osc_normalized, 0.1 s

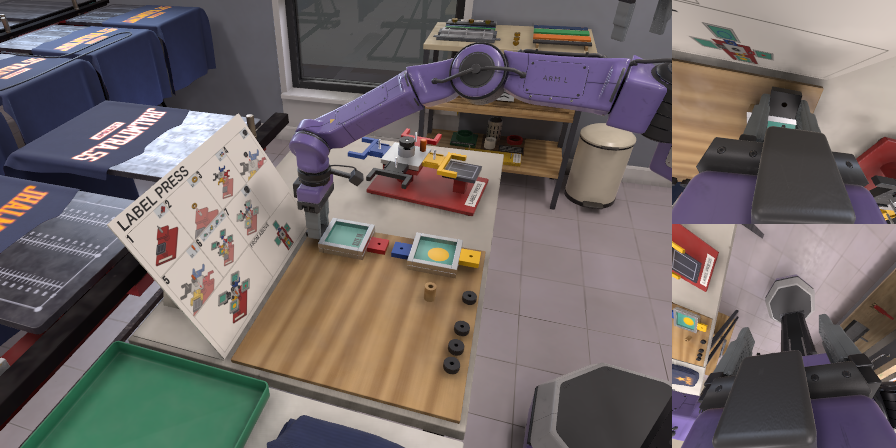R 359 12 389, 0 0 -100, 0 -100 0, 94. L 436 708 39, 0 0 -100, 77 -63 0, 39. Base. Camera -416 963 693, 76 -27 -59, -35 -93 -4

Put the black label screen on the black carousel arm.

[0.000, 0.000, 0.000, 0.000, 0.000, 0.000, -1.00, 0.001, 0.001, 0.022, 0.000, 0.000, 0.000, 0.38, 0.000, 0.000, 0.000]
